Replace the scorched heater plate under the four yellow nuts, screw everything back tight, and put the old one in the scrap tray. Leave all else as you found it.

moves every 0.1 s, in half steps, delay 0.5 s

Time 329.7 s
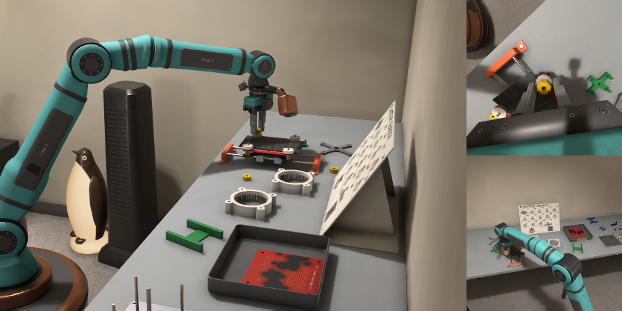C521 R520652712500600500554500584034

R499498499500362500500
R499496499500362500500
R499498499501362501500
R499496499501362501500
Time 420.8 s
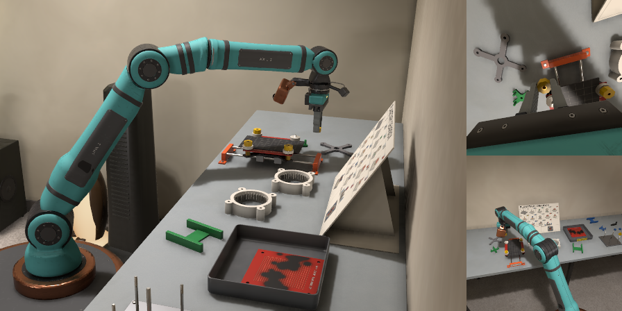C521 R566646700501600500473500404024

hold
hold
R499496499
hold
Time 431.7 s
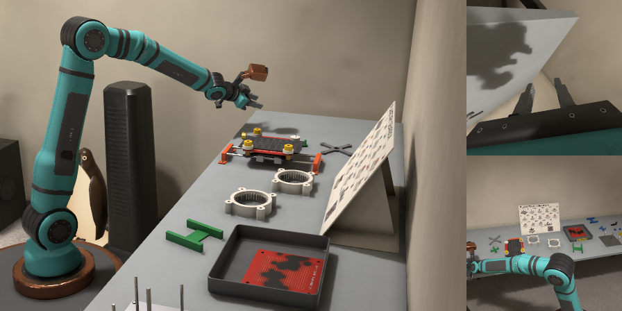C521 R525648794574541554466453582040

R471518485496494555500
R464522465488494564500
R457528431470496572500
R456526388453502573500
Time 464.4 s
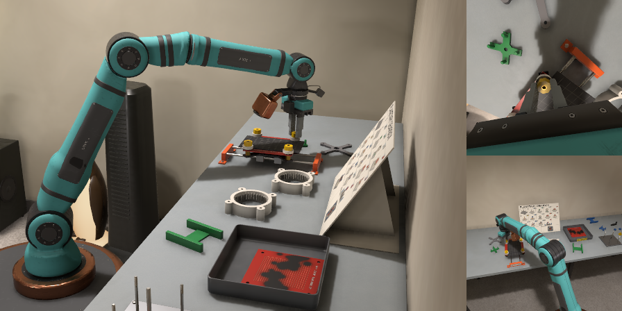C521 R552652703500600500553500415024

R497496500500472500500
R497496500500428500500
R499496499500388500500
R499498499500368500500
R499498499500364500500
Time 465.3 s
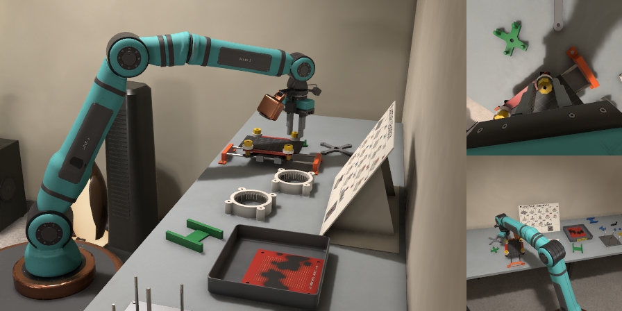C521 R552652703499600500580500440034

R499498499499364499500
R497498500499364499500
R497498500500364500500
R499496499500364500500
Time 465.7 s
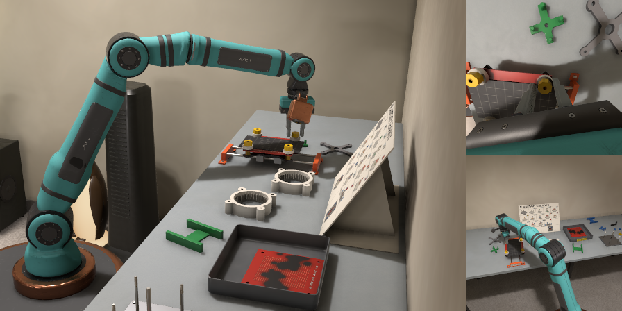C521 R552652703499600500599501516034

R500496500501364499500
R499496499501364499500
R497496500501364499500
R499498499500364500500
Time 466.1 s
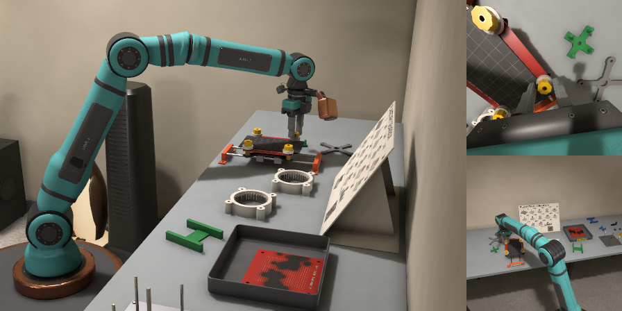C521 R552652703500600499557501582034

R499498499500364500500
R499498499500364500500
R497496500501364501500
R497496500501364501500
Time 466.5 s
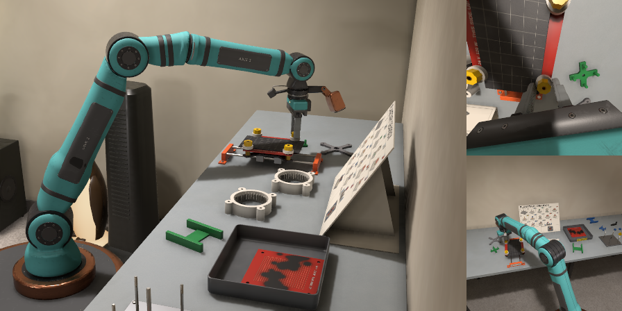C521 R552652703500600499480501598034

R500496500500364500500
R499498499500364500500
R499496499500364500500
R497496500499364501500
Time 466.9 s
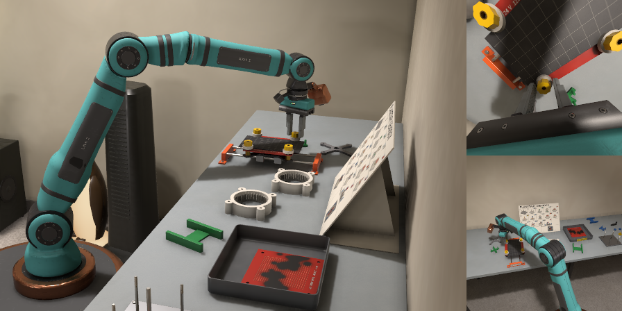C521 R552652703501600500415501553034

R500496500499364501500
R499498501500364500500
R499498499500380500500
R499498499500422500500
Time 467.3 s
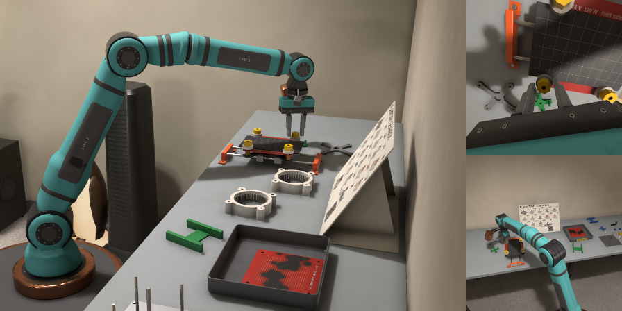C521 R552652703501600500403501476034

R499496499499464501486
hold
hold
R497498500
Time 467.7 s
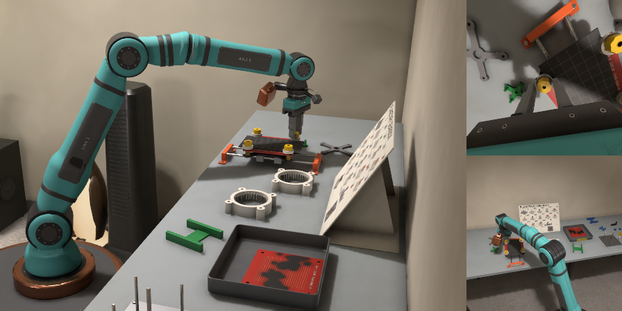C521 R552652704500600500450500413034

hold
R497498500500500500494
hold
hold
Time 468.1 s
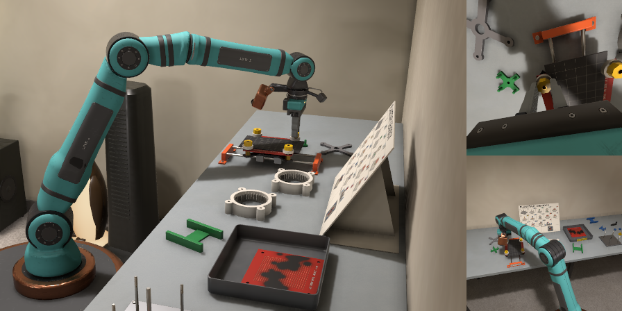C521 R552652703500600500473500404024

R497498500500546500500
R497498500500592500500
R497498500500628500500
R497498500500638500500
R497498500500640500500
R497498500500640500500
R497498500500640500500
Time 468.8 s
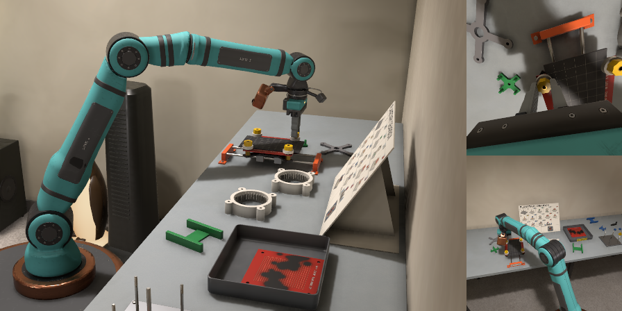C521 R552652703500600500462500408024

R497498500500640500500
R497498500500640500500
R496498499500640500500
R496498499500638500500
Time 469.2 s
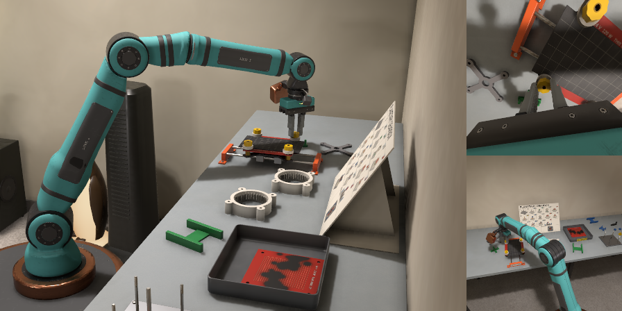C521 R552652703500600500407500463024

R496498499500640500500
R496498499500640500500
R496498499500640500500
R496498499500640500500
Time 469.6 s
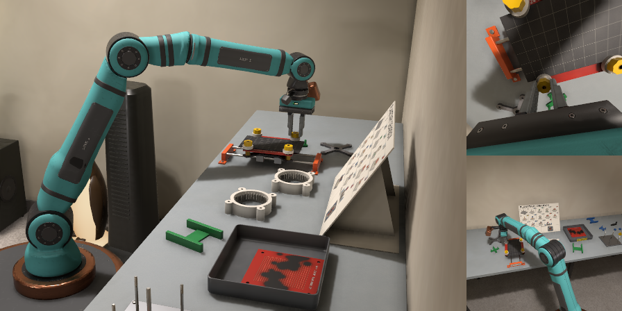C521 R552652703500600500410500543024

R496498499500640500500
R494498500500640500500
R494498500500638500500
R496498502500638500500
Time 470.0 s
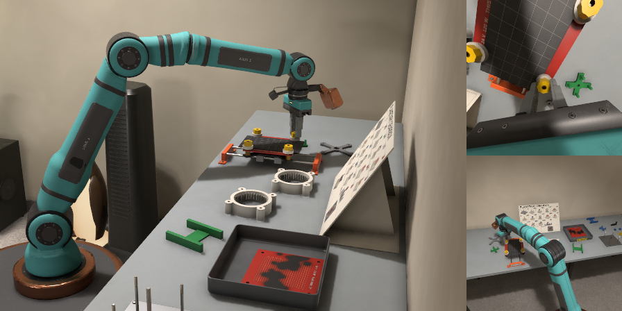C521 R552652703500600500469500595024

R496498502500640500500
R496498502500640500500
R496498502500640500500
R497498500500640500500
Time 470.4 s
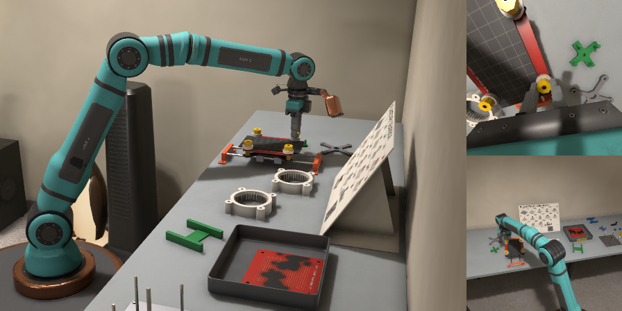C521 R552652703500600500548500587024

R497498500500640500500
R497498500500640500500
R497498500500638500500
R497498500500618500500
